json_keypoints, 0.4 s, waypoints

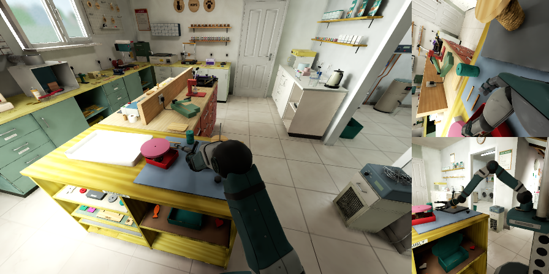R 725 319 958, 62 78 4, 57 -41 -71, 80, tips 15 -1 124, 21 94 126, 4 95 125. Base. Head 0 36. Camera 28 173 1537, 81 0 -59, -1 -100 0
{"arm": {"points": [650.8, 224.7, 953.4, 696.9, 339.3, 993.7, 753.4, 298.2, 922.3], "thumb": [14.8, -0.6, 124.4], "index": [21.4, 93.7, 125.5], "middle": [4.0, 94.8, 125.3]}, "base": [0.0, 0.0, 0.000], "head": [-0.005, 0.626]}

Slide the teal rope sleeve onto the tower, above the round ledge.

{"arm": {"points": [733.5, 169.4, 952.7, 766.1, 295.3, 956.5, 841.8, 236.7, 927.2], "thumb": [14.9, -0.5, 124.4], "index": [21.4, 93.9, 125.5], "middle": [3.9, 94.8, 125.4]}, "base": [-0.1, 0.0, 0.000]}
